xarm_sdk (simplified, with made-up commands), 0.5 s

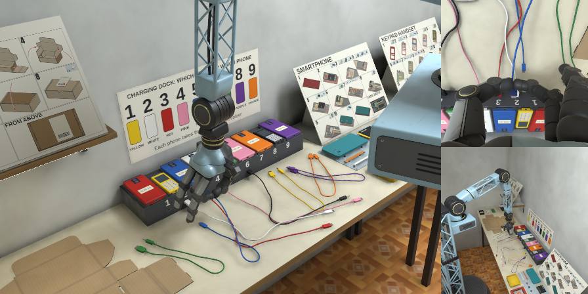R 658 -7 93, 11 1 -99, 31 95 4, 0, tips 0 -12 158, 30 96 175, 0 7 161, -30 97 175. Base. Camera 16 808 822, 52 -71 -48, -83 -55 -8
arm.set_servo_cartesian([658.1, -7.3, 93.1, 177.5, 5.9, 161.8])
arm.set_gripper_position(0)
arm.move_thumb(0.0, -12.2, 158.0)
arm.move_index(30.3, 96.3, 175.3)
arm.move_middle(0.0, 6.7, 160.7)
arm.move_ring(-30.3, 96.5, 175.4)
base.move(0.0, 0.0, 0.0)

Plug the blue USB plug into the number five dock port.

arm.set_servo_cartesian([643.1, -142.4, 90.9, 178.4, 4.9, 162.5])
arm.move_thumb(0.0, -2.1, 152.1)
arm.move_index(30.3, 98.3, 174.8)
arm.move_middle(0.0, -9.8, 149.7)
arm.move_ring(-30.3, 98.2, 174.8)
